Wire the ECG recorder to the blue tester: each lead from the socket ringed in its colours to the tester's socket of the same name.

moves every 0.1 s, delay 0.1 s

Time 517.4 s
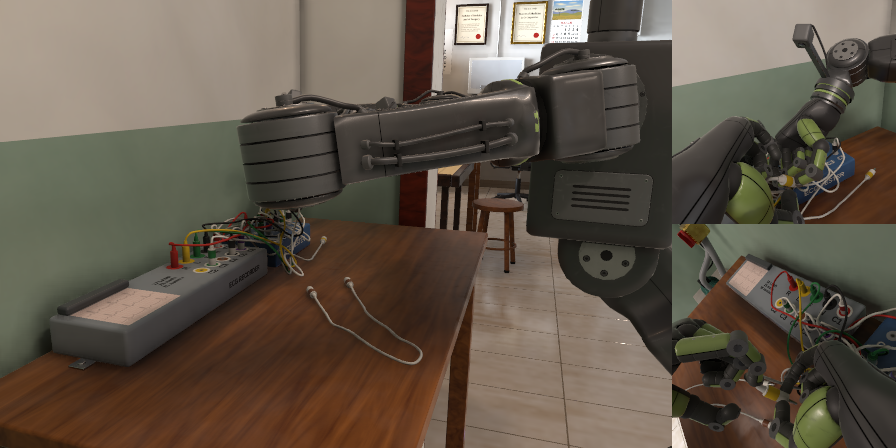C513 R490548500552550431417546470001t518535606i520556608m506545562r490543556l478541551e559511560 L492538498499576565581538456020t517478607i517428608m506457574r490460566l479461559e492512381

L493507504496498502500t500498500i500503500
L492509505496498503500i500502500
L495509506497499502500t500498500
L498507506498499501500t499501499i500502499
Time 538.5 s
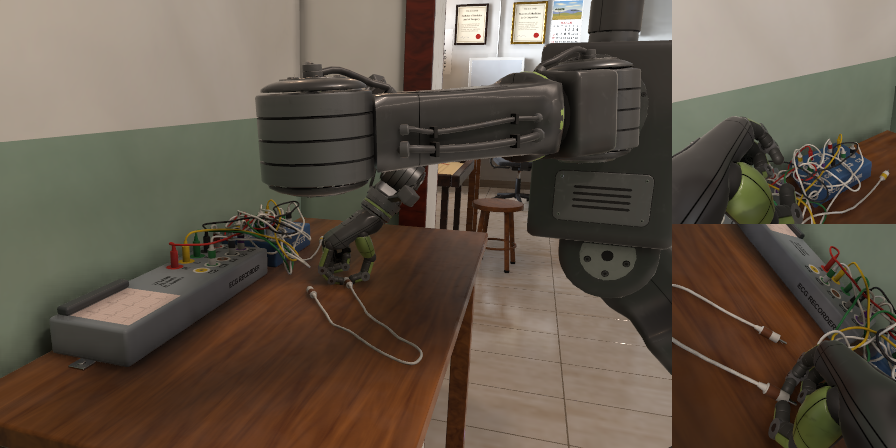C513 R507582487501600492401499483000t518535605i519556607m507544566r491540559l479541554e564515563 L487530484500576565581538456012t517473606i518434608m507457575r490460566l479461559e498506366

Rm500500497l500501498
hold
Rm500501498r499501499l500501499
hold
R501499500 Lt500506501i499494500
R501496500r500502499l500500499
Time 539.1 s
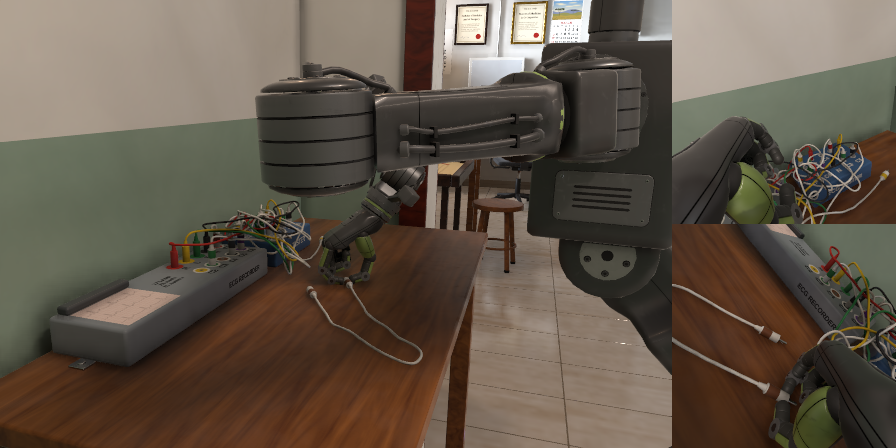C513 R507582487501600492401499483001t518535605i519556607m507545562r490542556l478542552e564515563 L487530484500576565581538456012t517473606i518434608m507457575r490460566l479461559e498506366

R501491500500500499500 Lt500505500i499495500
R500483501499500499500
R498475503497500497500
R494467506493501493500
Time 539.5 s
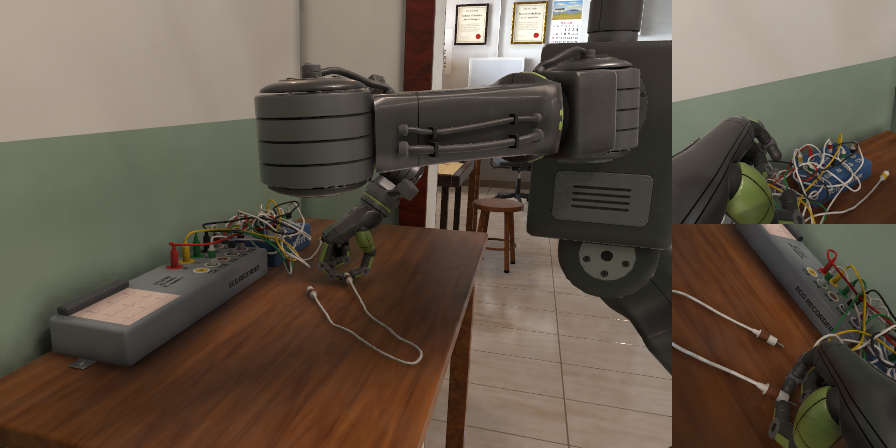C513 R507579487502600491401500483001t518535606i519556608m507545562r490543555l478542551e564513564 L487530484500576565581538456021t517479606i517428608m507457575r490460566l479461559e498506366

R489462509488501489500
R485462513483501484500
R482467515480502481500 L502500502
R480475516478502480500 L503502505
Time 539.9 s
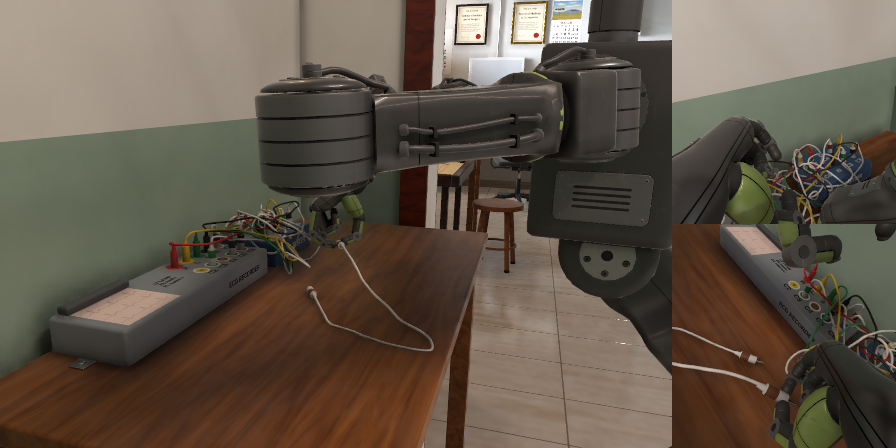C513 R503564491518595475402514483001t518535606i519556608m507545562r490543555l478542551e566503566 L487530484500576565581538456021t517479606i517428608m507457575r490460566l479461559e498506366

R481483515477502480500 L505505510
R483486514478502481500 L507509517e491504518
R485486512479501483500 L509511521499500501500e490507526
R488485511482501485500 L510512522e490510525
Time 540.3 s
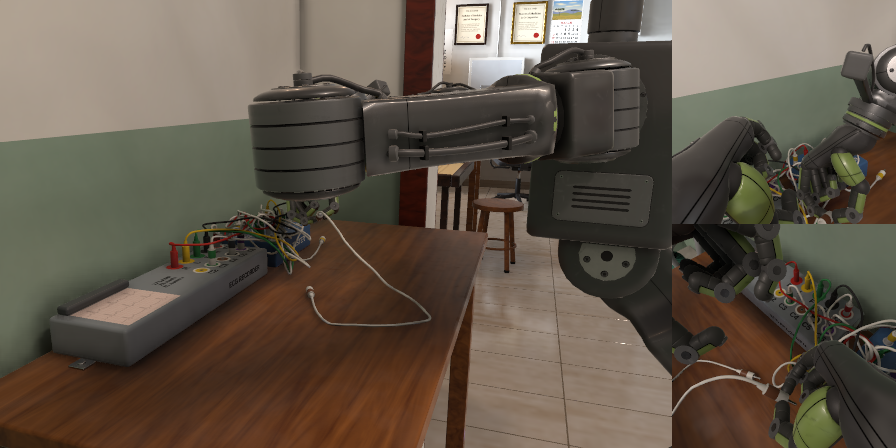C513 R495555496541574447409536479001t518535606i519556608m507545562r490543555l478542551e564508565 L489532489500576565581538456021t517479606i517428608m507457575r490460566l479461559e495508370

R490486508486501489500 L509510519
R494491505491501492500 L507508513
R497492503495501496500 L505502508
L503501503
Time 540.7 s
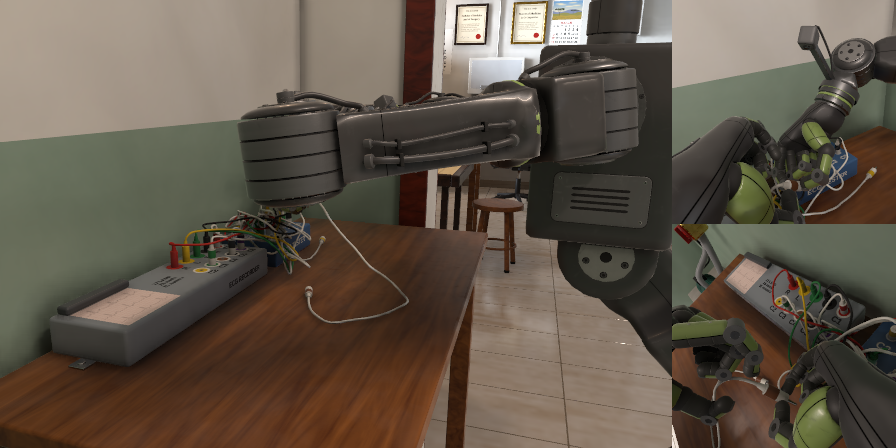C513 R490549499552552432416546471001t518535606i519556608m507545562r490543555l478542551e560512560 L492537497499576565581538456021t517479606i517428608m507457575r490460566l479461559e492511380

hold
R501499499500500500500
hold
R501499500
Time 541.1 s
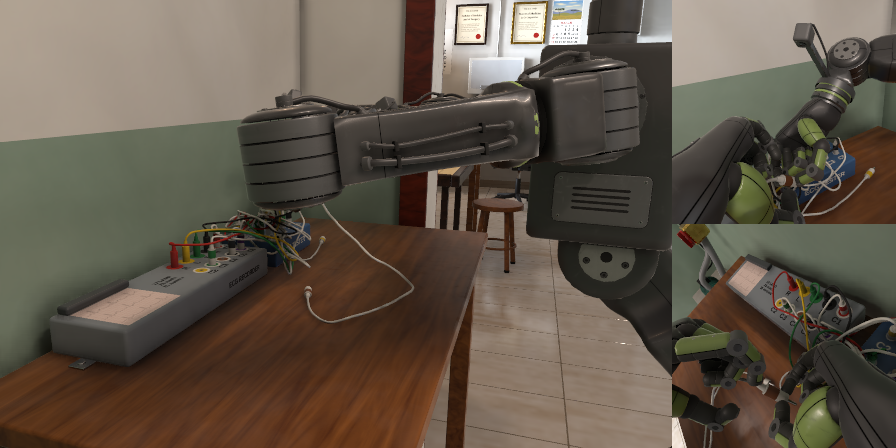C513 R490548500552550431416546470001t518535606i519556608m507545562r490543555l478542551e559512560 L492538497499576565581538456021t517479606i517428608m507457575r490460566l479461559e492512381

hold
hold
hold
L499501500499500501500t500495500i501505500
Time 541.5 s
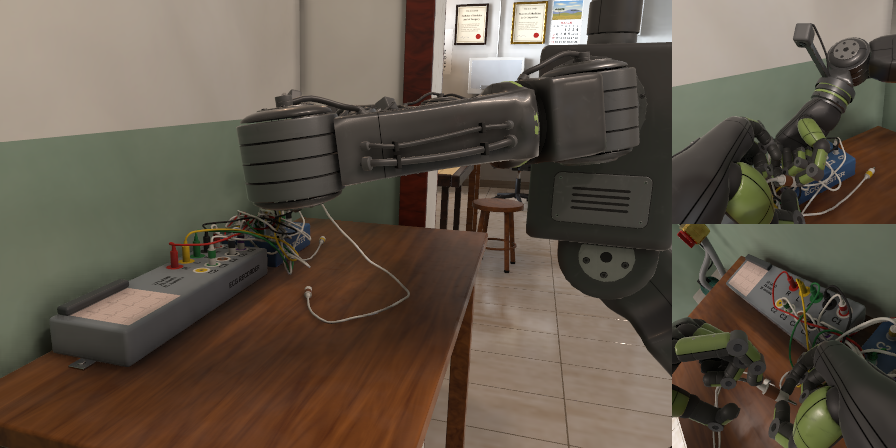C513 R490548500552550431416546470001t518535606i519556608m507545562r490543555l478542551e559512560 L492538497499576565581538456021t517479606i517428608m507457575r490460566l479461559e492512381

L496504501498500501500
L493507503497499501500i500505500
L492509504497499501500t500498500i500503500
L495509505498499501500
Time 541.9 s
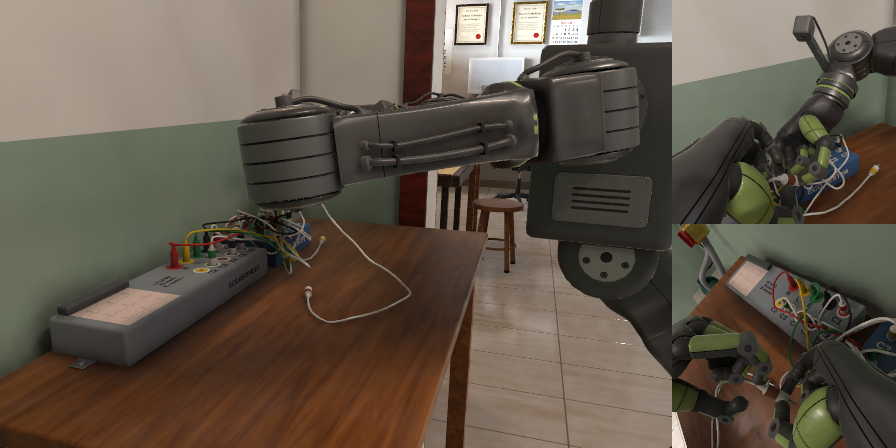C513 R490548500552550431416546470001t518535606i519556608m507545562r490543555l478542551e559512560 L490540498498578563581538455015t517474606i517433608m507457575r490460566l479461559e492512382

L498507506499499501500t500498500
L500504505t500500499i500503499m500500499r500500499
L501503503t500496498i501507497m500500497r500500497l500500498
Lt500499500i500502500m499500500r500500499l500501500
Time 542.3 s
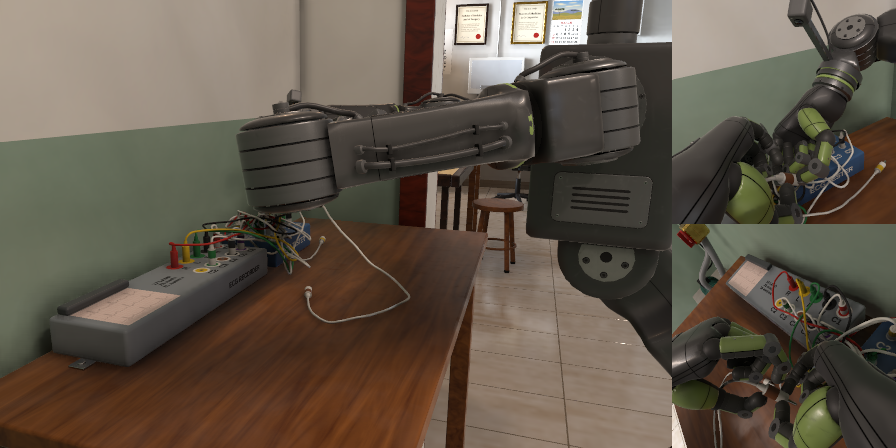C513 R490548500552550431416546470001t518535606i519556608m507545562r490543555l478542551e559512560 L488543500497579561581538455012t517472606i517435608m507457574r490460566l479461559e491514385

Li499498501m500500501r500500501l500500501
L501499500
hold
Li500499500
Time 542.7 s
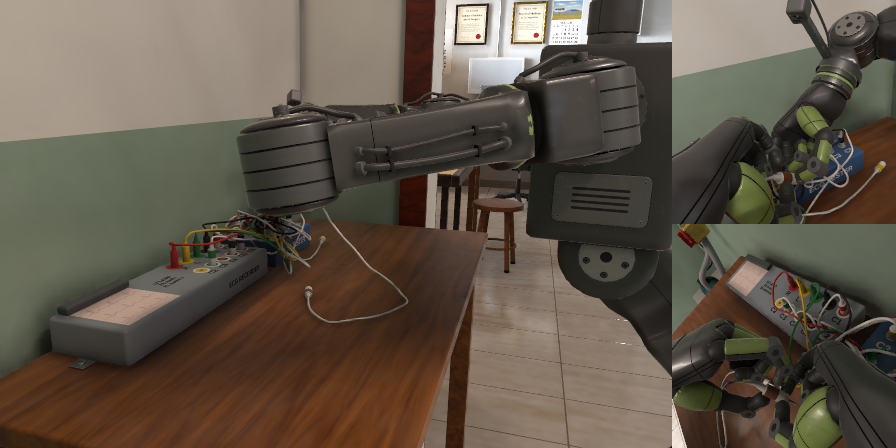C513 R490548500552550431416546470001t518535606i519556608m507545562r490543555l478542551e559512560 L488544501497579561581538455010t517471606i518436608m506457574r490460566l478461559e491514385

Lt501495500i501505500
hold
Lt500498500
Lt500502500i500505500
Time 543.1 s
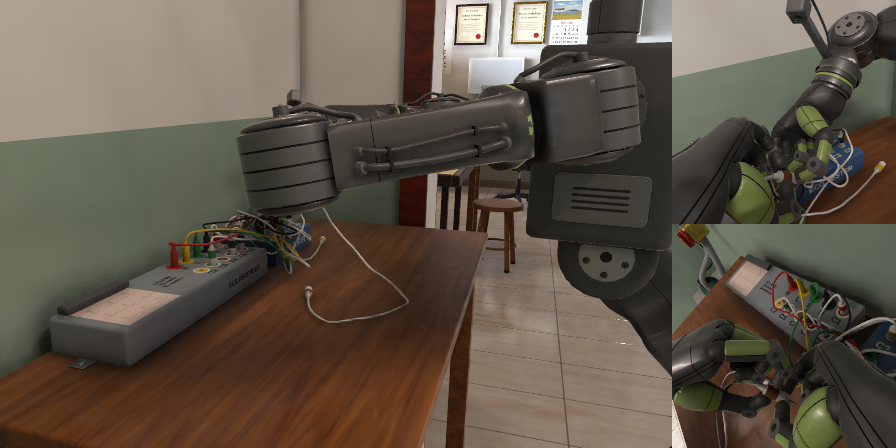C513 R490548500552550431416546471001t518535606i519556608m507545562r490543555l478542551e559512560 L488544501497579561581538455006t517469606i518439608m507457574r490460566l478461560e491514385

Li500505500
Lt500502500i500505500
Li501505500
Li501505500
